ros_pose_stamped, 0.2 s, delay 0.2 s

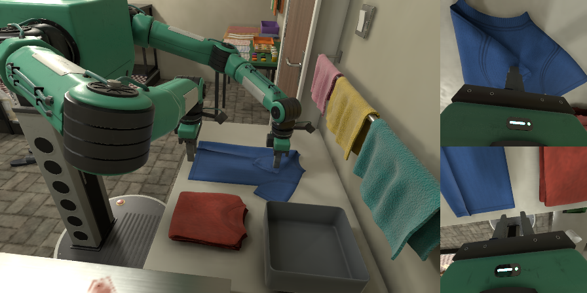R 406 -135 112, 0 6 -100, -1 -100 -6, 30. L 681 -29 20, 0 1 -100, 0 -100 -1, 0. Base. Camera 547 -779 571, -7 83 -55, 99 10 3
right_pose: {position: {x: 0.4061, y: -0.1349, z: 0.1116}, orientation: {x: -1.000, y: 0.004, z: 0.001, w: 0.028}}
right_gripper: {position: 0.0297}
left_pose: {position: {x: 0.6810, y: -0.0287, z: 0.0202}, orientation: {x: -1.000, y: -0.001, z: -0.001, w: 0.003}}
left_gripper: {position: 0.0000}
base: {forward: 0.0000, left: 0.0000, turn_left: 0.000}

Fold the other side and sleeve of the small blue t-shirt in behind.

right_pose: {position: {x: 0.4124, y: -0.1690, z: 0.1155}, orientation: {x: -1.000, y: 0.004, z: 0.001, w: 0.026}}
right_gripper: {position: 0.0347}
left_pose: {position: {x: 0.6825, y: -0.0575, z: 0.0197}, orientation: {x: -1.000, y: -0.001, z: -0.002, w: 0.003}}
base: {forward: 0.0001, left: 0.0001, turn_left: 0.000}
